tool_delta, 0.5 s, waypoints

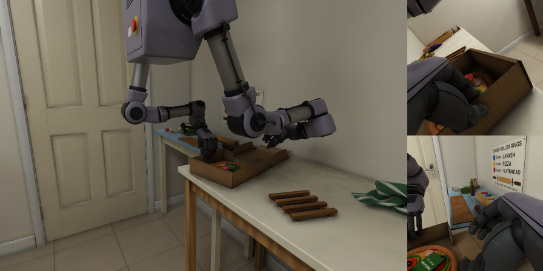R 272 227 909, -70 69 19, 0 -26 96, 38, tips 15 21 124, 23 74 125, 5 75 125, -13 75 122, -34 75 109. L 13 316 985, 4 97 -26, -49 24 84, 0, tips 22 -44 122, 21 -55 125, 5 -51 125, -11 -48 121, -28 -48 109. Base. Camera 370, 0 22 98, 100 -2 0

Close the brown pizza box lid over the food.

R510479528521455455502t500498500i500501500m500500500r500500500l500500500 L500500499500500500500t500466478i498523488m500513493r500504498l500500500 B500500500
